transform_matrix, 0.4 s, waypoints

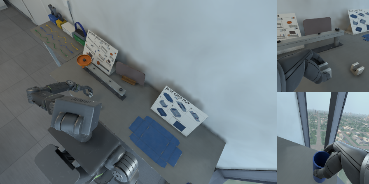R 287 -705 123, 57 2 -82, 4 -100 0, 45, tips 13 9 105, 18 66 105, 3 67 105, -11 62 102, -23 62 91. L 312 414 81, -3 -57 -82, -100 5 0, 24, tips 13 -20 105, 18 -56 105, 3 -56 105, -10 -55 103, -24 -52 92. Base. Camera 59 -200 1251, 43 22 -87, 63 -77 12
right matrix: 0.819 0.037 0.573 0.287 0.028 -0.999 0.025 -0.705 0.573 -0.004 -0.819 0.123; gripper: 0.045; thumb: 0.013 0.009 0.105; index: 0.018 0.066 0.105; middle: 0.003 0.067 0.105; ring: -0.011 0.062 0.102; little: -0.023 0.062 0.091
left matrix: -0.036 -0.999 -0.027 0.312 -0.821 0.045 -0.569 0.414 0.569 0.001 -0.822 0.081; gripper: 0.024; thumb: 0.013 -0.020 0.105; index: 0.018 -0.056 0.105; middle: 0.003 -0.056 0.105; ring: -0.010 -0.055 0.103; little: -0.024 -0.052 0.092
base: 0.000 0.000 0.000

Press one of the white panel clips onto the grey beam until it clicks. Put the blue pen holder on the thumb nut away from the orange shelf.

right matrix: 0.819 0.037 0.573 0.287 0.032 -0.999 0.020 -0.701 0.573 0.002 -0.820 0.128; gripper: 0.030; thumb: 0.013 0.031 0.101; index: 0.018 0.054 0.103; middle: 0.003 0.059 0.103; ring: -0.010 0.059 0.101; little: -0.023 0.063 0.091
left matrix: -0.036 -0.999 -0.027 0.313 -0.819 0.045 -0.572 0.419 0.572 0.002 -0.820 0.079; gripper: 0.009; thumb: 0.012 -0.041 0.098; index: 0.017 -0.046 0.103; middle: 0.003 -0.050 0.103; ring: -0.010 -0.051 0.102
base: 0.014 0.079 0.000
